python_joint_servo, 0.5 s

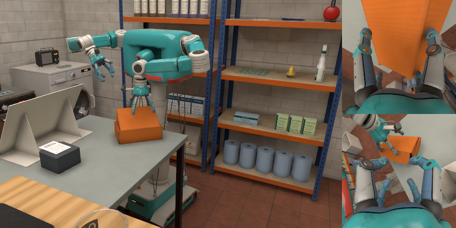R joints 76 41 -61 97 104 -60 140, 452 7 1104, -4 67 -74, 26 -71 -66, 61, tips 0 -37 123, 37 0 123, 0 38 123, -38 0 123. L joints 69 54 -73 111 -99 83 -12, 414 199 950, 0 0 -100, 13 -99 0, 126, tips 0 73 123, 73 0 123, 0 -73 123, -73 0 123. Torso joints 515. Base. Camera 1484 1112 1424, -78 -53 -34, -57 82 2
right.servo_j([1.333, 0.717, -1.058, 1.693, 1.813, -1.048, 2.436])
right.gripper.move(0.061)
right.move_thumb(0.000, -0.037, 0.123)
right.move_index(0.037, 0.000, 0.123)
right.move_middle(0.000, 0.038, 0.123)
right.move_ring(-0.038, 0.000, 0.123)
left.servo_j([1.200, 0.934, -1.280, 1.933, -1.735, 1.442, -0.203])
left.gripper.move(0.126)
left.move_thumb(0.000, 0.073, 0.123)
left.move_index(0.073, 0.000, 0.123)
left.move_middle(0.000, -0.073, 0.123)
left.move_ring(-0.073, 0.000, 0.123)
torso.move(0.515)
base.move(0.000, 0.000, 0.000)

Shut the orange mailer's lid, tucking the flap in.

right.servo_j([1.333, 0.716, -1.058, 1.692, 1.814, -1.048, 2.435])
right.gripper.move(0.062)
right.move_thumb(0.000, -0.038, 0.123)
right.move_index(0.038, 0.000, 0.123)
right.move_middle(0.000, 0.039, 0.123)
right.move_ring(-0.038, 0.000, 0.124)
left.servo_j([1.232, 0.979, -1.246, 1.926, -1.679, 1.475, -0.249])
left.move_thumb(0.000, 0.072, 0.124)
left.move_ring(-0.072, 0.000, 0.123)
